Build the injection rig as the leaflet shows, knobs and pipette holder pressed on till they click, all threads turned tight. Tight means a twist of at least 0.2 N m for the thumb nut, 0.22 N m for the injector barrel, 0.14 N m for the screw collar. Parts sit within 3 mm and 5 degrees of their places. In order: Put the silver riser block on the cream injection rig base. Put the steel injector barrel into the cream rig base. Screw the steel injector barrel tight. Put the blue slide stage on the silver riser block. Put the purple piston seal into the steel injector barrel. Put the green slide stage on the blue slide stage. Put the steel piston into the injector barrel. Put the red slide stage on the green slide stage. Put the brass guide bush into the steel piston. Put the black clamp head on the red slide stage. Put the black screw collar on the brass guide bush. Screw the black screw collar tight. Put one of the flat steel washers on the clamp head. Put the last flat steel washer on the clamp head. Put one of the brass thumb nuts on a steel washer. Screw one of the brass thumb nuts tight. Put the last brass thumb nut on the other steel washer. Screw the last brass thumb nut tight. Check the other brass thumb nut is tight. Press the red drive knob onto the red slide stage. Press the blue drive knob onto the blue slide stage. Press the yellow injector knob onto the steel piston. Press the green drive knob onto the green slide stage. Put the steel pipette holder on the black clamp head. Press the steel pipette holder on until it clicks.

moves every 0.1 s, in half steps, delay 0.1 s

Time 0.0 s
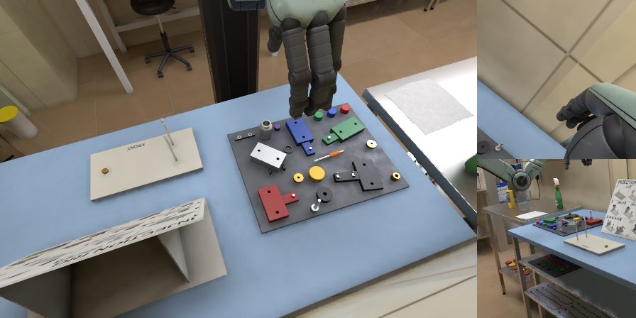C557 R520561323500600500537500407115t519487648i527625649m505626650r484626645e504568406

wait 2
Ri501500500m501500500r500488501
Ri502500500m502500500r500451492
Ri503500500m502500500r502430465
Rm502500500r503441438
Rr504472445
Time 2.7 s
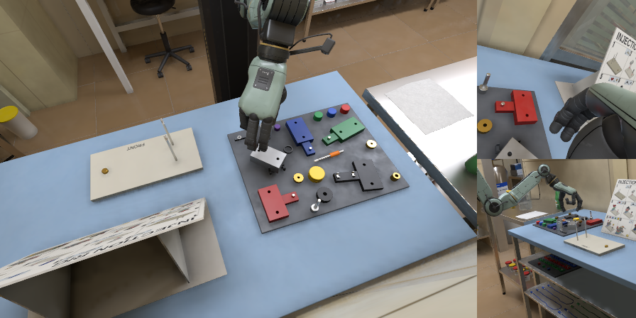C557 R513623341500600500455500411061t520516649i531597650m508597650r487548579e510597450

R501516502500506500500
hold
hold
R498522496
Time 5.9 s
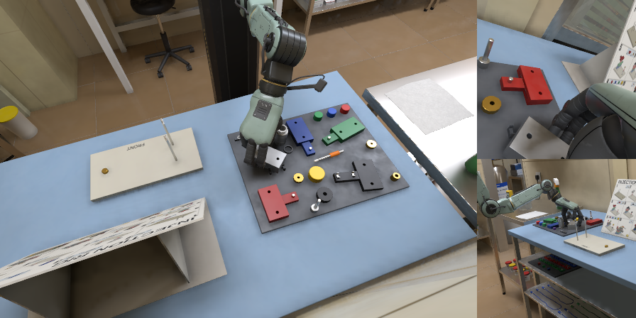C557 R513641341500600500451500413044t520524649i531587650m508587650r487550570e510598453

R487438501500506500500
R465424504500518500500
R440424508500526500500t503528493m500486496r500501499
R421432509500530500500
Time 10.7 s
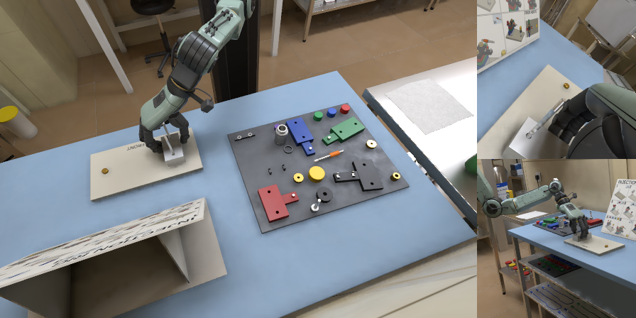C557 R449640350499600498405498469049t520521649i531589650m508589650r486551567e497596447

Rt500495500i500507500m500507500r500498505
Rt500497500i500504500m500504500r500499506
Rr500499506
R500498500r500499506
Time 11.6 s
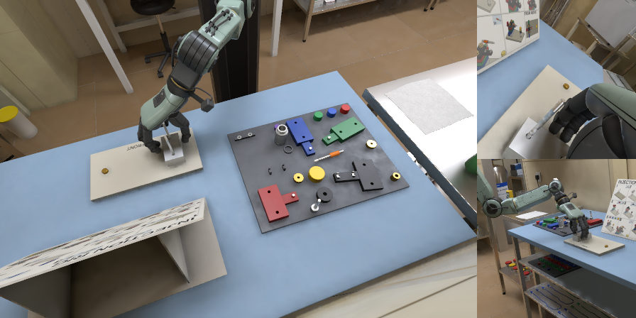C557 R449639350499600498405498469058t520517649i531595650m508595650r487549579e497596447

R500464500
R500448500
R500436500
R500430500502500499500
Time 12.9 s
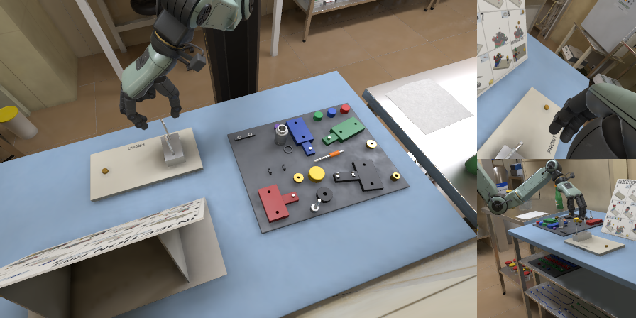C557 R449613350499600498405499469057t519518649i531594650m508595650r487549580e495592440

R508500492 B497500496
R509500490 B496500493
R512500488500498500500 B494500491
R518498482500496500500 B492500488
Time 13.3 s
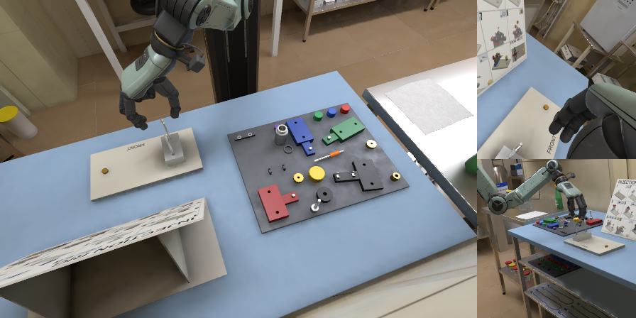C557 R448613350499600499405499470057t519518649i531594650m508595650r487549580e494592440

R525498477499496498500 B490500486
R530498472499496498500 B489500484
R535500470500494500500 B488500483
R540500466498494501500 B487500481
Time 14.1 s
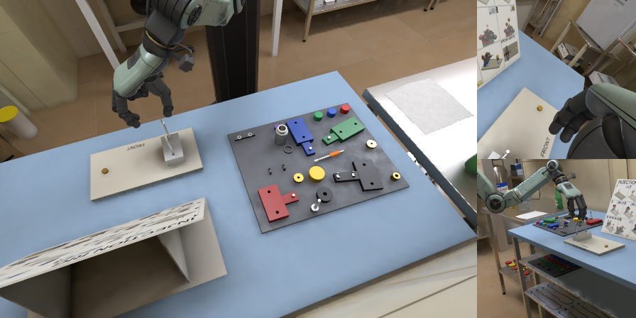C557 R444613351499600499404499472057t519518649i531594650m508595650r487549580e488588443

R556500457500492500500 B484500477
R556498457500492500500 B485500477
R556498457500490500500 B485500478
R556500457500490500500 B485500479
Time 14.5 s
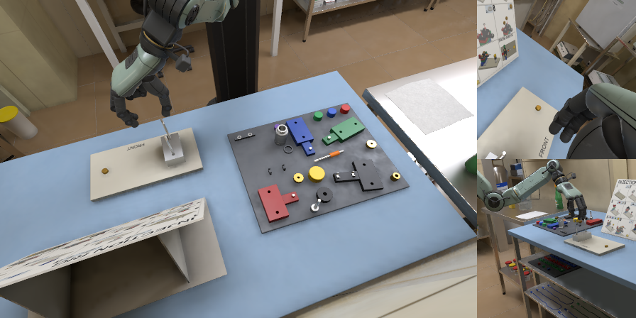C557 R442613351499600499404499473057t519518649i531595650m508595650r487549580e485585444

R554500458497492499500 B486500480
R552500463497492499500 B487500481
R548500465500492500500 B488500483
R545500468500492500500 B490500485
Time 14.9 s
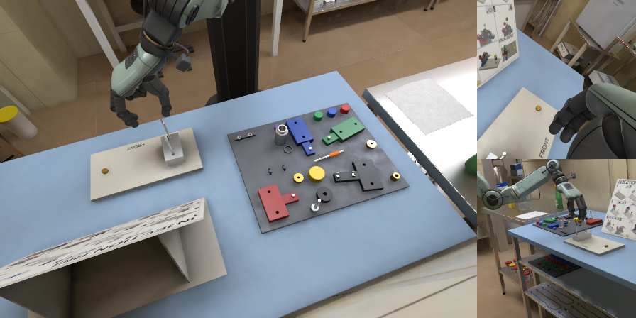C557 R443613351499600498404499472057t519518649i531594650m508595650r487549580e484582446

R542500472499494498500 B491500487
R539500475499494498500 B492500489
R534498482500494500500 B494500492
R527500487500496500500 B497500495
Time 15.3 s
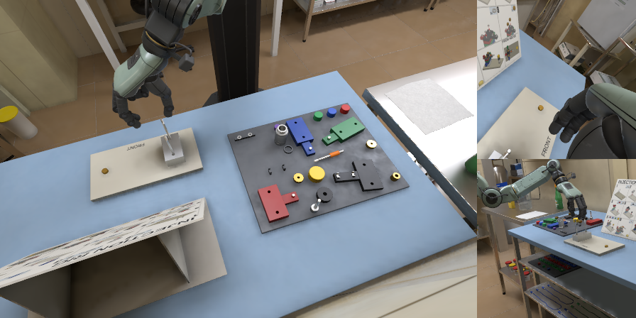C557 R445613351500600498404499472057t519518649i531594650m508595650r487549580e484580446

R522500491500496500500 B498500498
R519500494
R514500498500498500500 B501500499
R510500504 B504500497
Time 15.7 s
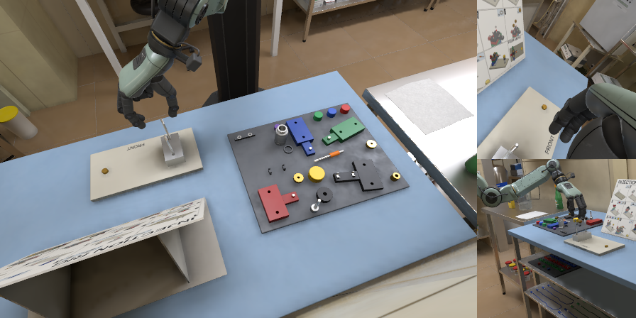C557 R448613350499600499405499470057t519518649i531594650m508595650r487549580e485580446

R509500507500498500500 B505500496
R509502507 B506500495
R511502511500498500500 B507500493
R512500514 B508500492
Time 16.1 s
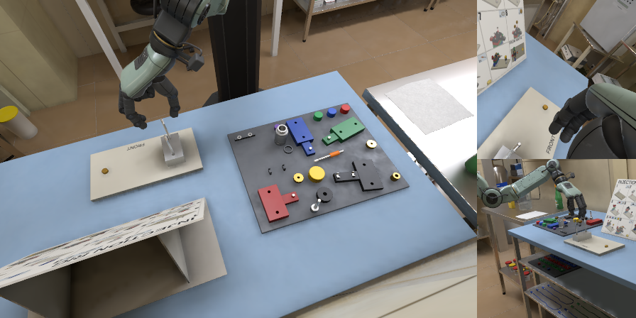C557 R448613350499600498405499470057t519518649i531594650m508595650r487549580e485582446

R516500517500498500500 B509500491
R520500518500496500500 B511500490
R522500517500496500500 B512500488
R522500517500496500500 B513500487
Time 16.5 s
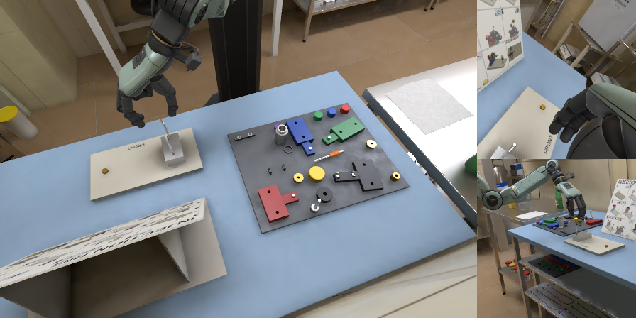C557 R447613351499600498404498471057t519518649i531594650m508595650r487549580e485585445

R526502520502496499500 B514500486
R531500522501494497500 B514500486
R533500523500494500500 B515500485
R533500523500494500500 B516500484
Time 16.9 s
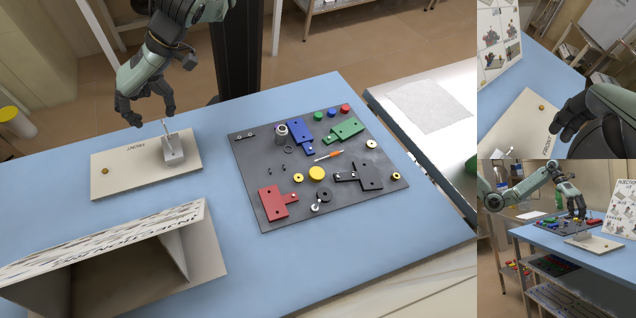C557 R446613351499600498404499471057t519518649i531594650m508595650r487549580e484588444

R533502523502494499500 B516500484
R534502520502494499500 B516500484
R537500521500494500500 B516500484
R538498523500494500500 B516500484
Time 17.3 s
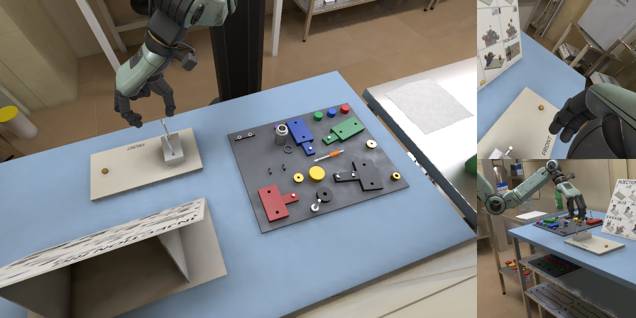C557 R445613351499600498404498472057t519518649i531594650m508595650r487549580e484591443

R538500523502494499500 B516500484
R537500521502494499500 B516500484
R536502520500494500500 B515500484
R534500518499494498500 B515500485
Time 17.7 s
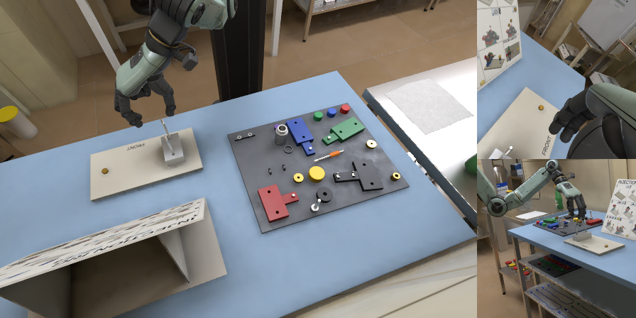C557 R445613351499600498404498472057t519518649i531594650m508595650r487549580e483594442

R534500520501494497500 B514500486
R534500518502494499500 B513500487
R532500515500494500500 B512500487
R530500514500494500500 B511500488
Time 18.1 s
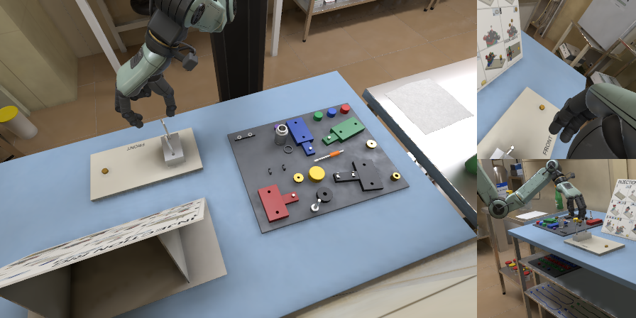C557 R446613351499600498404499471057t519518649i531594650m508595650r487549580e482596441

R527500513 B510500490
R526500511500496500500 B509500492
R523500508500496500500 B508500493
R520500507502496499500 B506500494
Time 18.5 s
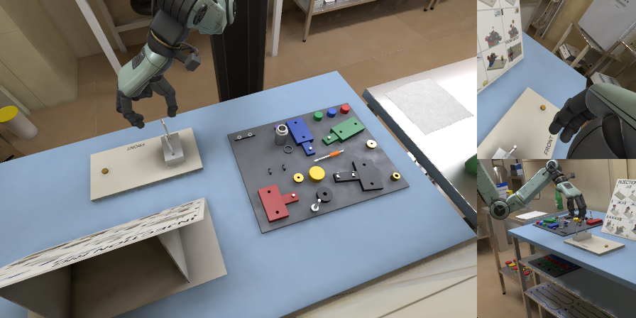C557 R447613350499600498404498471057t519518649i531594650m508595650r487549580e482597440

R518500506 B505500495
R512500504499498498500 B503500496
R510500502
R509500501500498500500
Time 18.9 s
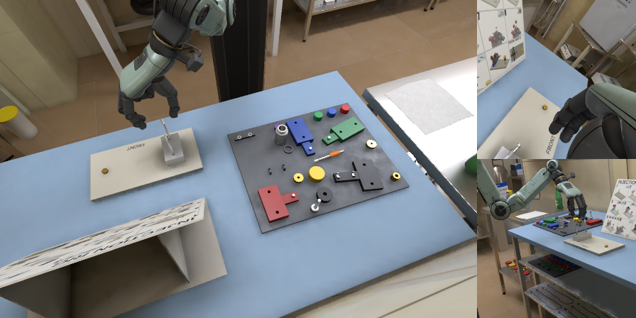C557 R448613350500600498405499470057t519518649i531594650m508595650r487549580e482597440

R508498499
R506500498500498500500
hold
hold
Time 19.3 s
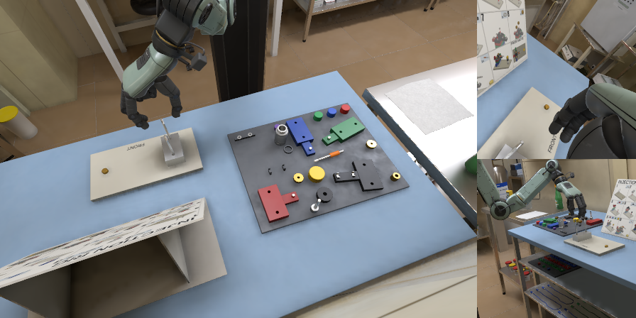C557 R450613350499600498405499469057t519518649i531594650m508595650r487549580e482597440

hold
R519488503500492500500t500503500i500497500m500497500
R543480504500484500500t500505500i500495500m500495500
R567480505500478500500i500494500m500494500
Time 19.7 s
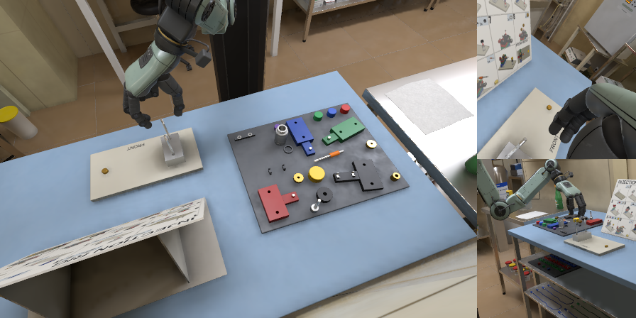C557 R454611350500600498407499463052t519521649i531592650m508592650r487549580e483597441

R585486506502472499500t500501500i500499500m500499500
R596494508502468499500t501505499i499497499m500497499r500500499
R603500507502466499500t500501500i500498500m500499500r500499500
R605502508502464499500t500502500i500498500m500498500
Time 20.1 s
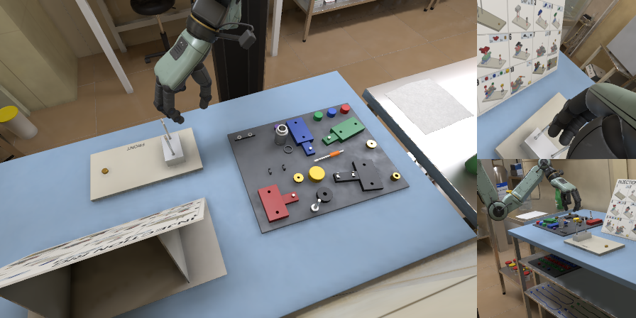C557 R475609351499600499418499442044t520525648i531588650m508588650r487548580e488599445

R603506509501464497500t500506499i500496500m500496499r500500498
R603510507501464497500t499500500i500501500m500499500r500501500
R603512507501466497500t500499500i500501500m500501500
R603516507501466497500r500500501
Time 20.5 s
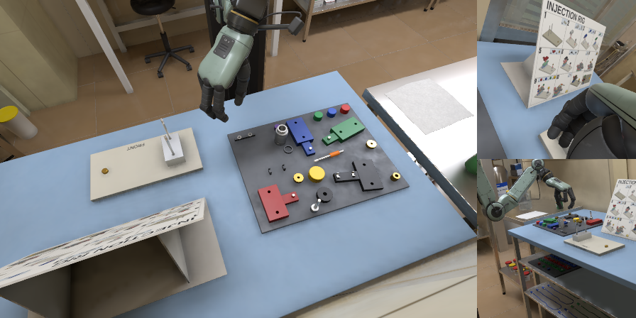C557 R498611353499600500437499423042t519526648i531587650m508587650r487549579e491599449

R603522507499464498500
R594530508500466500500
R583536507502470499500
R560540503501474497500
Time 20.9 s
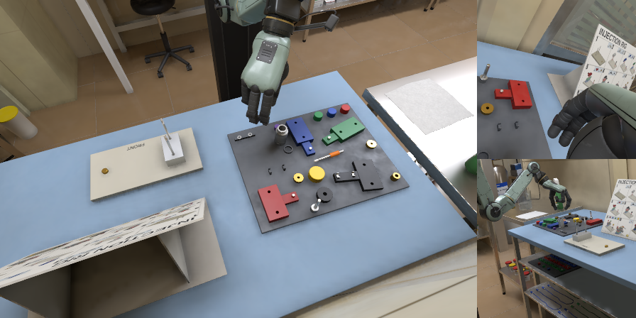C557 R519617355498600500458499409044t519525648i531588650m508588650r487549580e494600452

R538542502501480497500
R518528501501490497500
hold
hold
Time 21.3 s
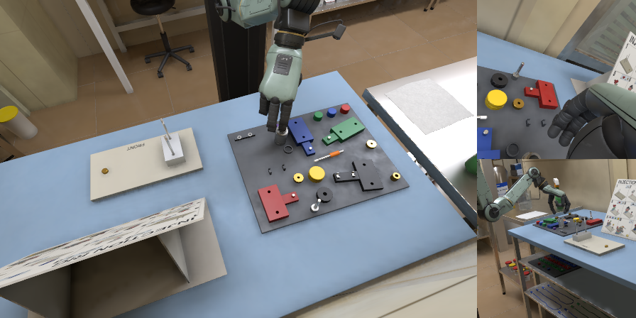C557 R524623355499600501467500406044t519525648i531588650m508588650r487549580e493600454

R500500500
R500504500
R506524500497498499500
R511546500
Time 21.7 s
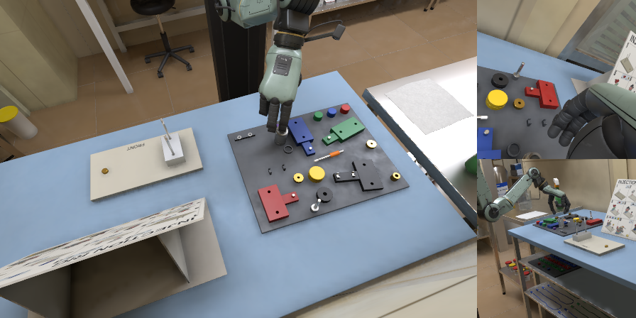C557 R525625355500600500467500405044t519525648i531588650m508588650r487549580e492600455

R509552501
R504550500
R501540502
R500530500
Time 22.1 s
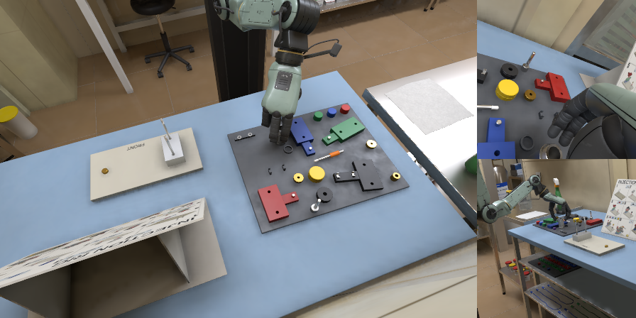C557 R526636355500600500468500405044t519525648i531588650m508588650r487549580e491601458

R500516500
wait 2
Rt500501500i500498500m500499500
Rt500505500i500495500m500495500
hold
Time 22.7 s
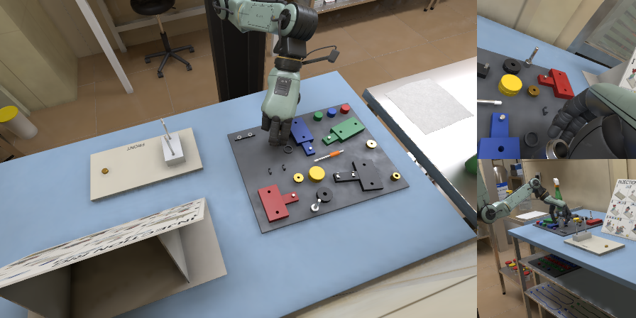C557 R526638355500600499468499405042t519525648i531587650m508587650r487549580e491601459

Rt500504500i500495500m500495500
Rt500503500i500495500m500495500
Rt500503500i500495500m500495500
Rt500503500i500495500m500495500
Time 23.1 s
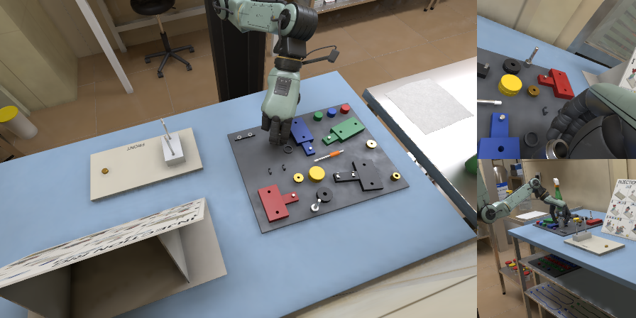C557 R526638355500600499468499405030t520531648i531580650m508581650r487549580e491601459

Rt500504500i500495500m500495500
Rt500501500i500499500m500499500
Rt500507499i499497499m500497499r500500498
Rt501513497i499495498m500495497r500500496
Rt501515496i499493498m500493497
Rt501516496i499491498m499491497r500500496
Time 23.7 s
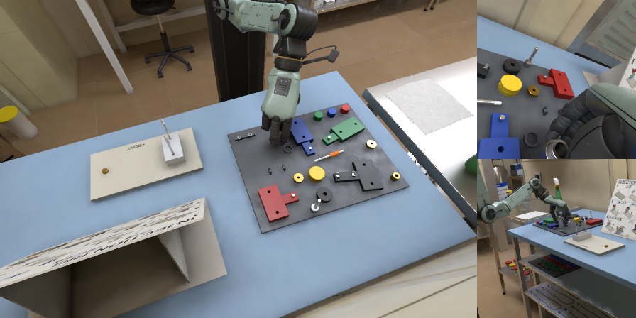C557 R526638355500600499468499405025t520533649i531577650m508578650r487549577e491601459

Rt501515496r500500497
Rr500500497
Rm500492497r500501497
hold
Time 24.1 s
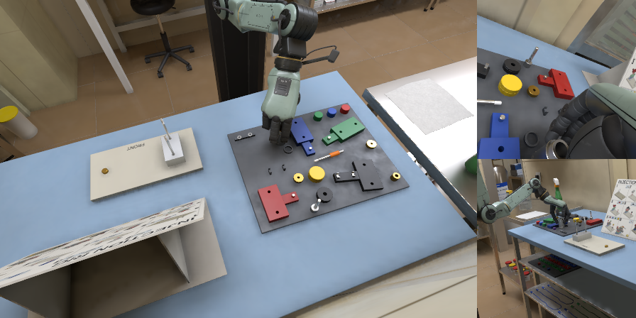C557 R526638355500600499468499405024t520533649i531576650m508577650r487549573e491601459

R498496501r500501497
R494480500500496500500
R485458495500492500500r500501497
R462448486500486500500
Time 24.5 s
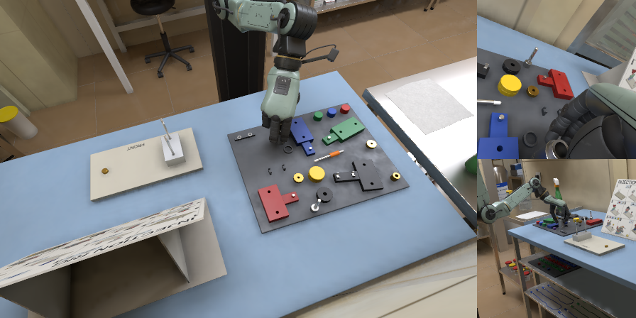C557 R525635355500600499470500405024t520533649i531576650m508577650r487550570e491601459

R440448475500478500500
R423452467500474500500r500501499
R416458459500474500500
R414466456500476500500
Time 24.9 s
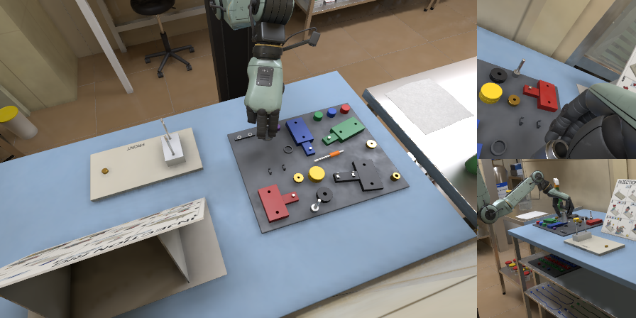C557 R511624349500600500486500401024t520533649i531576650m508577650r487551568e488601455

R414470454498476501500
R413472452498476501500
R411474453500476500500
R409478458500476500500
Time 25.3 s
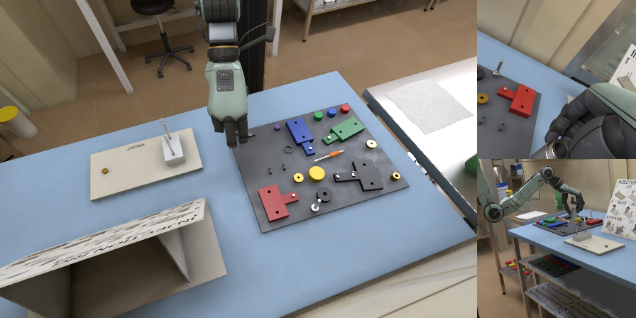C557 R491618339501600500506500400024t520533649i531576650m508577650r486551567e483598444

R406480461499478503500
R406480466499478503500
R405482470498476501500
R402484478498476501500
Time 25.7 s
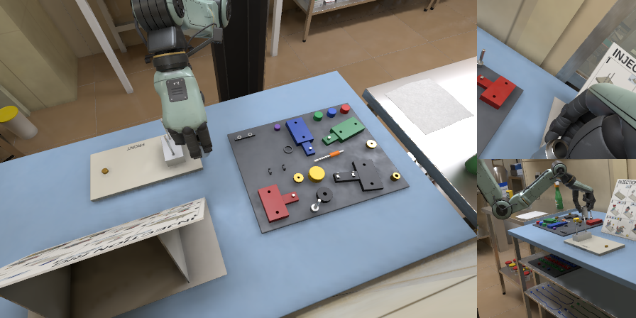C557 R470614330500600500524500403024t520533649i531576650m508577650r486551567e474594432

R398486484500476500500
R398488490500476500500
R397490497501474502500
R398494506501472502500
